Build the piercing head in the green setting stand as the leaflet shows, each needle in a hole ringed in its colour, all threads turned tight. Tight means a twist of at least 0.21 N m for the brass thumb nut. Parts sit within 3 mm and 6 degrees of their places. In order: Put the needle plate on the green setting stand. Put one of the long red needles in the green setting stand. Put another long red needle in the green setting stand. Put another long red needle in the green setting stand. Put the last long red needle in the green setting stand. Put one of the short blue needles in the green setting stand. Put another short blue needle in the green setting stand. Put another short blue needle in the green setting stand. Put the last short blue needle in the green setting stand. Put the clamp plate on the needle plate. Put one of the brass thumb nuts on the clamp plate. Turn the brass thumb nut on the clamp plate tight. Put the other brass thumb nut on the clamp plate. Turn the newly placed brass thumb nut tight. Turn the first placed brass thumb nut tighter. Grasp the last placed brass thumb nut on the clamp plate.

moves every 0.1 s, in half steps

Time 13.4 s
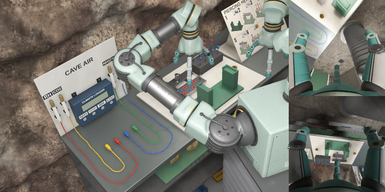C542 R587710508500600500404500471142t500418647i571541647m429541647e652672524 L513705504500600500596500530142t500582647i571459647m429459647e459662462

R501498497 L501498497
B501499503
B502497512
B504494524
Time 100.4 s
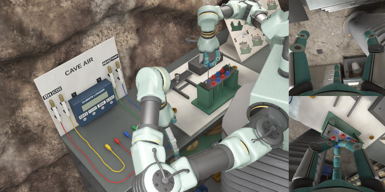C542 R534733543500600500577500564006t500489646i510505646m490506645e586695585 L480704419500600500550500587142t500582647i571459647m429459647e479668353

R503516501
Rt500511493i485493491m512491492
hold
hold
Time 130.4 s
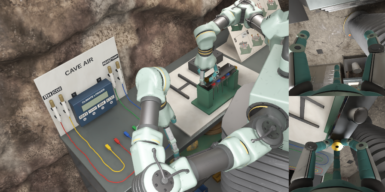C542 R530748535500600500547500412023t500481646i517510646m483509646e581696583 L480704419500600500550500587142t500582647i571459647m429459647e479668353

R504496499500638500500
R504496499500638500500
R504496499500636500500
R504496499500636500500
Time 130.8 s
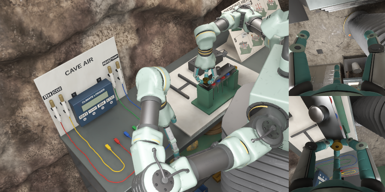C542 R530748535500600500467500406023t500481646i517510646m483509646e580702583 L480704420500600500550500587142t500582647i571459647m429459647e479668353

R504496499500636500500
R504496499500638500500
R504496499500630500500
R504496499500592500500
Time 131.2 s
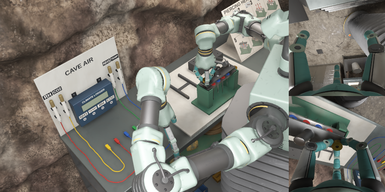C542 R530748535500600500409500458023t500481646i517510646m484509646e579708581 L480704420500600500550500587142t500582647i571459647m429459647e479668353

R504496499500548500500
hold
hold
hold
R502494499500496500500t500512495i486490492m515492492
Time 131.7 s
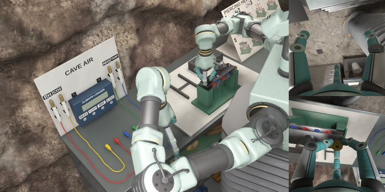C542 R530748535500600500405500470023t500481646i517510646m483509646e579710581 L480704420500600500550500587142t500582647i571459647m429459647e479668353

R502494499500484500500t500504499i495497498m505497498
R502496499500446500500t500499500i501500500m499500500
R504496499500404500500t500498500i502501500m498501500
R504496499500374500500t500497500i503501500m498502500
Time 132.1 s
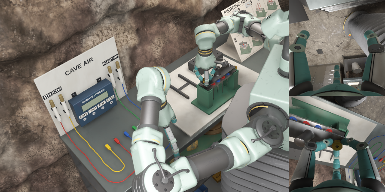C542 R530748535500600500416500446027t500479647i518511646m481509647e579707581 L480704419500600500550500587142t500582647i571459647m429459647e479668353

R502496499500364500500t500496500i504502500m498503500
R502498499500362500500t500495500i506502500m496504500
R502498499500362500500t500496500i504502500
R504498499500362500500t500497500i502501500
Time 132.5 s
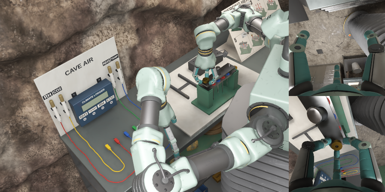C542 R530748535500600500482500402037t500474647i523513646m477513647e580701583 L480704419500600500550500587142t500582647i571459647m429459647e479668353

R502498499500362500500
R502498499500362500500
R503498501500362500500
R503498501500362500500
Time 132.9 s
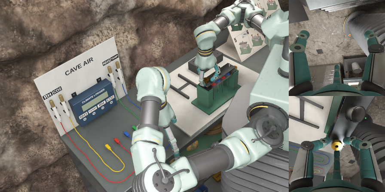C542 R530748535500600500561500421039t500473647i524514646m476514647e580694583 L480704419500600500550500587142t500582647i571459647m429459647e479668353

R504498501500362500500
R504498499500360500500
R504498499500360500500
R502496499500360500500
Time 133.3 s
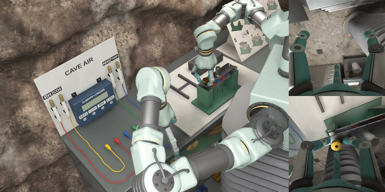C542 R530748535500600500600500492039t500473647i524514646m476514647e581689583 L480704419500600500550500587142t500582647i571459647m429459647e479668353

R502496499500362500500
R502496499500362500500
R502498499500362500500
R502498499500362500500
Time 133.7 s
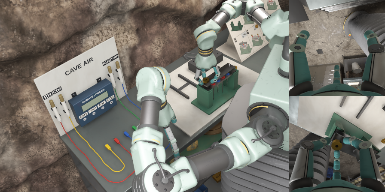C542 R530748535500600500573500569039t500473647i524514646m476514647e581684583 L480704419500600500550500587142t500582647i571459647m429459647e479668353

R502498499500362500500
R503498501500362500500
R503498501500360500500
R503498501500360500500
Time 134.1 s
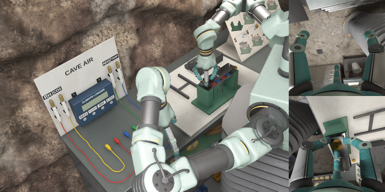C542 R530748535500600500498500600039t500473647i524514646m476514647e581679582 L480704419500600500550500587142t500582647i571459647m429459647e479668353

R502498499500360500500
R502496499500362500500
R502498499500362500500
R504498499500362500500
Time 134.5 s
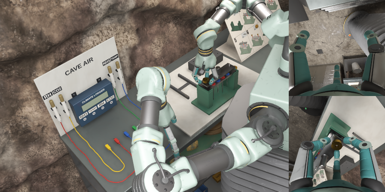C542 R530748535500600500425500566039t500473647i524514646m476514647e581675582 L480704419500600500550500587142t500582647i571459647m429459647e479668353

R504498499500368500500
R502498499500406500500
hold
hold
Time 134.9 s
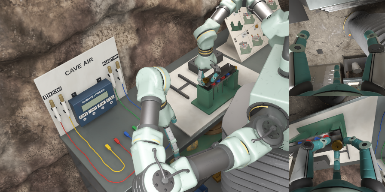C542 R530748535500600500401500510039t500473647i524514646m476514647e581673581 L480704419500600500550500587142t500582647i571459647m429459647e479668353

hold
hold
R502498499500504500500t500509500i493496500m508495500
R502498499500508500500t500512500i490494500m511493500
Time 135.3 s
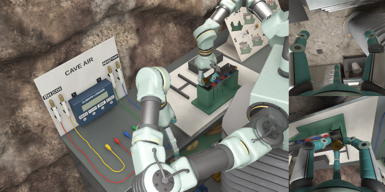C542 R530748535500600500401500510032t500477647i521512647m479512647e581673581 L480704419500600500550500587142t500582647i571459647m429459647e479668353

R502498499500514500500t500513500i490494500m512493500
R502498499500526500500t500503500i490494500m503498499
R502498499500560500500t500507496i493496496m509495495
R502500499500598500500t500513492i485492490m516490489
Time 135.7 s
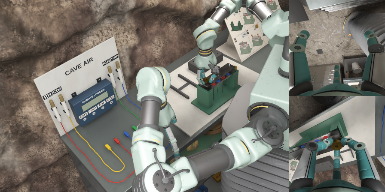C542 R530748535500600500405500533024t500480648i517510648m482511648e581673581 L480704419500600500550500587142t500582647i571459647m429459647e479668353

R502500499500626500500t500516491i483491488m519488488
R502498499501636502500t500513494i487493492m515490491
R502496499501638502500m514490492
R502496499501638502500
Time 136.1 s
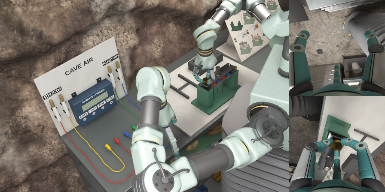C542 R530748535500600500458500591023t500481647i517510646m484511647e581678582 L480704420500600500550500587142t500582647i571459647m429459647e479668353

R502496499500638500500t500512495
R502496499500638500500
R502496499500638500500i487492493m513489492
R502496499501638502500
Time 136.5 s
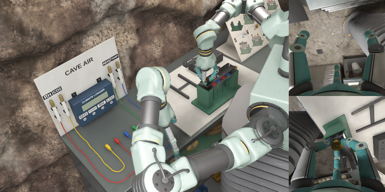C542 R530748535500600500538500592023t500481647i517510646m483510647e581682583 L480704420500600500550500587142t500582647i571459647m429459647e479668353

R502496499501638502500
R502496499500638500500e496518499
R502496499500638500500
R502496499500638500500
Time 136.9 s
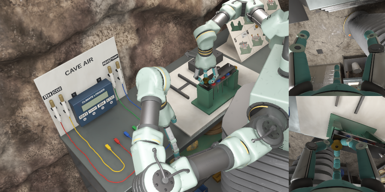C542 R530748535500600500594500534023t500481647i517510646m483510647e581686583 L480704419500600500550500587142t500582647i571459647m429459647e479668353

R502496499501638502500
R502496499500638500500t500514494i485491492m515488491
R502496499500638500500t500512494i487492493m513489492
R502496499500638500500
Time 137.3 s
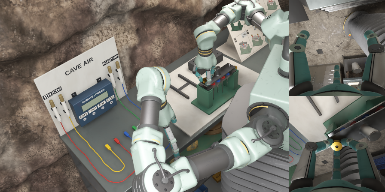C542 R530748535500600500589500454023t500481647i517510646m483510647e581691583 L480704420500600500550500587142t500582647i571459647m429459647e479668353

R502496499500638500500m513488492
R502496499500638500500
R502496499500638500500t500514494i485491492m515487491
R502496499500636500500t500512495i488492493m513489492
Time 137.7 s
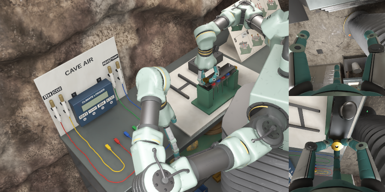C542 R530748535500600500526500403023t500481646i517510646m483510647e580697583 L480704420500600500550500587142t500582647i571459647m429459647e479668353

R502496499500636500500
R502496499500638500500
R502496499500638500500
R502494499500638500500
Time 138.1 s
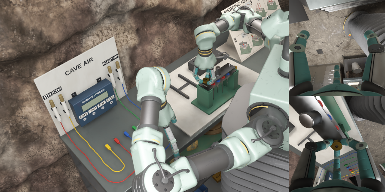C542 R530748535500600500447500415023t500480647i517510646m483510647e580703582 L480704419500600500550500587142t500582647i571459647m429459647e479668353

R502494499500638500500m513488492
R504494499500630500500
R504494499500592500500
hold
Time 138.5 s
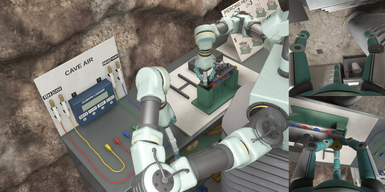C542 R530748535500600500405500469024t500480647i517510646m483509647e579709581 L480704420500600500550500587142t500582647i571459647m429459647e479668353

R504496499500514500500
hold
hold
R504494499500496500500t500510496i491494495m510491494
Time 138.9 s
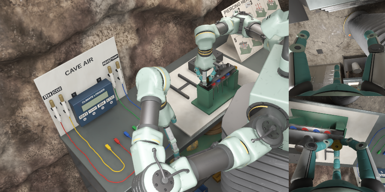C542 R530749535500600500404500472023t500480647i517510646m483509647e579710581 L480704419500600500550500587142t500582647i571459647m429459647e479668353

R502494499500484500500t500503499i497498499m503497499
R502494499500446500500t500499500i501500500m499500500
R503496501500406500500t500498500i502501500m498501500
R503496501500374500500t500497500i503501500m498502500
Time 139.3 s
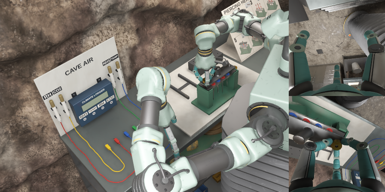C542 R530748535500600500420500440028t500478647i519511647m481510647e579707581 L480704419500600500550500587142t500582647i571459647m429459647e479668353

R503498501500364500500t500496500i504501500m497503500
R502498499500362500500t500494500i505502500m495504500
R502498499500362500500t500496499
R504498499500362500500
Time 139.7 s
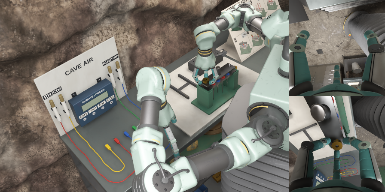C542 R530748535500600500491500400038t500472647i523513646m476514647e580700583 L480704420500600500550500587142t500582647i571459647m429459647e479668353

R504498499500360500500
R504498499500362500500
R502496499500362500500
R503496501500362500500
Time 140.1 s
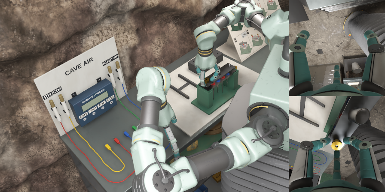C542 R530748535500600500568500426040t500472646i524513647m476514647e580694583 L480704419500600500550500587142t500582647i571459647m429459647e479668353

R503498501500360500500
R503498501500360500500
R502498499500362500500
R502498499500362500500
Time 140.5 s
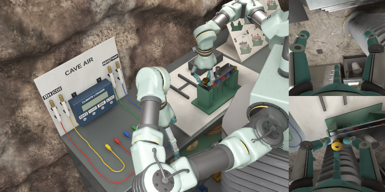C542 R530748535500600500600500501040t500472646i524513647m476514647e581689583 L480704419500600500550500587142t500582647i571459647m429459647e479668353

R504498499500362500500
R504498499500362500500
R504498499500362500500
R502496499500360500500
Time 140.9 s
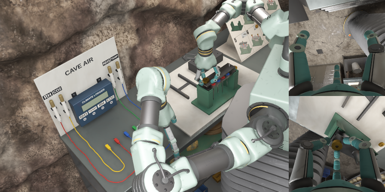C542 R530748535500600500567500575040t500472646i524513647m476514647e581684583 L480704419500600500550500587142t500582647i571459647m429459647e479668353

R502496499500360500500
R502496499500360500500
R502498499500362500500
R502498499500362500500
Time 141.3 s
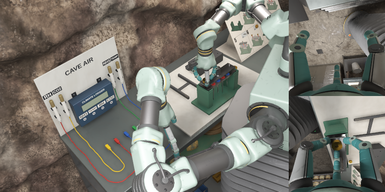C542 R530748535500600500489500599040t500472646i524513647m476514647e581679582 L480704419500600500550500587142t500582647i571459647m429459647e479668353

R503498501500362500500
R503498501500362500500
R502498499500360500500
R504498499500360500500
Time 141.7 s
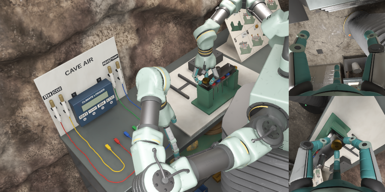C542 R530748535500600500419500559040t500472646i524513647m476514647e581675581 L480704419500600500550500587142t500582647i571459647m429459647e479668353

R502498499500368500500
R502498499500408500500
hold
R502498499500486500500
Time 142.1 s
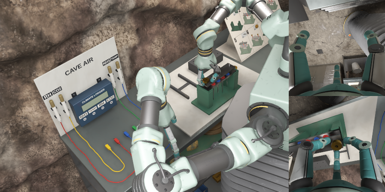C542 R530748535500600500401500512040t500472646i524513647m476514647e581672581 L480704419500600500550500587142t500582647i571459647m429459647e479668353

hold
hold
R503498501500504500500t500503500i496498500m505497499
R503500501500508500500t500511500i490494500m511493499
R503500501500516500500i490494500m511494499
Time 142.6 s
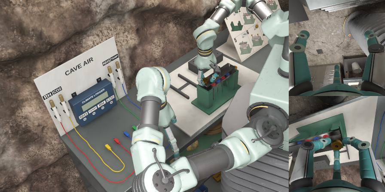C542 R530748535500600500401500513032t500476646i521512647m479512647e581672581 L480704419500600500550500587142t500582647i571459647m429459647e479668353

R504500501500526500500t500511500i489494500m511494500
R503498501501560502500t500502498i496498497m503498498
R502500499501598502500t500508495i487494492m510493493
R502500499500626500500t500513492i480490487m517488488
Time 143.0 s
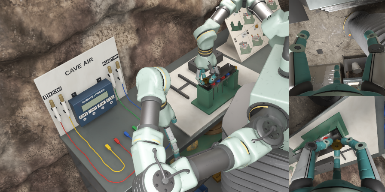C542 R530748535500600500409500542025t500479646i518509647m483510647e581674581 L480704419500600500550500587142t500582647i571459647m429459647e479668353

R502498499500636500500t500515492i479490487m518488488
R503496501500638500500t500512495i483492491m515490491
R504496499500638500500t500509496i486494493m512493493
R504496499501638502500
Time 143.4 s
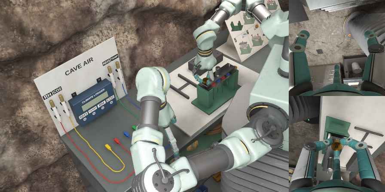C542 R530749535500600500469500595023t500480646i517509646m483509646e581679582 L480704419500600500550500587142t500582647i571459647m429459647e479668353

R504496499501638502500t500511495i484493492m515491492
R502496499501638502500t500509496i486494493m513492493
R502496499500638500500e496520501
R502496499500638500500t500511495i484493492m514490492
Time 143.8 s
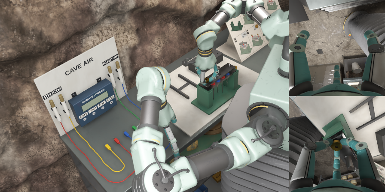C542 R530749535500600500549500587023t500480646i517509646m483510646e581683583 L480704420500600500550500587142t500582647i571459647m429459647e479668353

R502496499500638500500t500509496i486494493m513491493
R502496499501638502500
R502496499501638502500
R502496499501638502500
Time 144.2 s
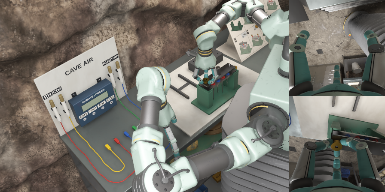C542 R530749535500600500597500523023t500480646i517509646m483510646e581688583 L480704420500600500550500587142t500582647i571459647m429459647e479668353

R502496499500638500500
R502496499500638500500
R502496499500638500500t500510496i485494493
R502496499501636502500t500509496i486494493
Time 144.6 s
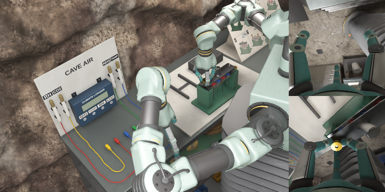C542 R530749535500600500582500443023t500480646i517509646m483510646e581693583 L480704419500600500550500587142t500582647i571459647m429459647e479668353

R502496499501636502500t500511495i485493492m515490491
R502496499500638500500t500510495m514491492
R502496499500638500500
R502496499500638500500i485493493
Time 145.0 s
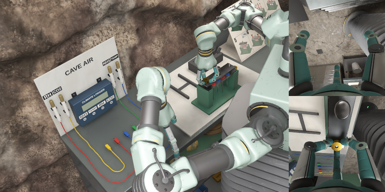C542 R530749535500600500514500401023t500480645i517510646m483510646e580699583 L480704419500600500550500587142t500582647i571459647m429459647e479668353

R502494499500638500500t500509496i486494493m513491493
R502494499500638500500
R502496499500638500500
R503496501501638502500i485493492m514491492
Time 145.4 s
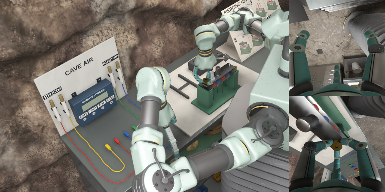C542 R530749535500600500437500423024t500480646i517510646m483510646e579705582 L480704419500600500550500587142t500582647i571459647m429459647e479668353

R503496501501630502500
R503496501500592500500
Rt500511495i483493491m515489491
R503494501500514500500t500510496i485494493m513490493
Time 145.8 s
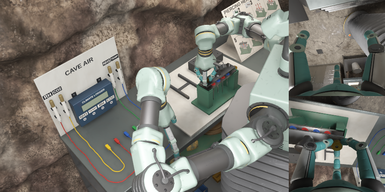C542 R530749535500600500404500472023t500480646i517509646m483510646e579710581 L480704419500600500550500587142t500582647i571459647m429459647e479668353

Rt500511495i483493491m515489491
Rt500513494i481492490m517488490
Rt500510495i484493492m514491492
Rt500503499i495498498m505497498
R503492501t500499500i501500500m499500500
Rt500498500i502501500m498501500
